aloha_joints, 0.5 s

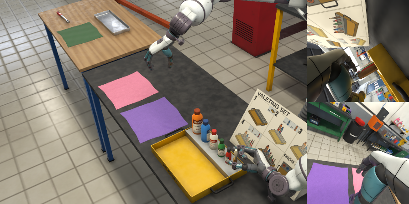R joints 104 24 -93 81 59 -77 65, 852 -33 314, -2 -7 -100, 99 -11 -1, 69, tips 21 13 153, 30 102 155, 5 103 154. L joints 80 80 -113 89 -157 -62 132, 585 438 118, 89 -46 -4, 46 89 0, 41, tips 20 -16 148, 22 -101 150, 9 -55 93. Torso joints 555. Base. Camera 884 1460 1288, 1 -78 -63, -99 6 -9
[1.393, 1.389, -1.979, 1.562, -2.747, -1.080, 2.306, 0.35, 0.020, -0.016, 0.148, 0.022, -0.101, 0.150, 0.009, -0.055, 0.093, 1.820, 0.422, -1.621, 1.411, 1.036, -1.343, 1.141, 0.58, 0.021, 0.013, 0.153, 0.030, 0.102, 0.155, 0.005, 0.103, 0.154, 0.555, 0.000, 0.000, 0.000]

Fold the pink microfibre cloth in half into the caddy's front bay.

[1.394, 1.401, -1.979, 1.572, -2.753, -1.081, 2.308, 0.35, 0.021, -0.015, 0.148, 0.022, -0.101, 0.150, 0.009, -0.054, 0.092, 1.820, 0.422, -1.621, 1.412, 1.036, -1.344, 1.142, 0.58, 0.021, 0.014, 0.153, 0.030, 0.103, 0.155, 0.005, 0.103, 0.155, 0.555, 0.000, 0.000, 0.000]
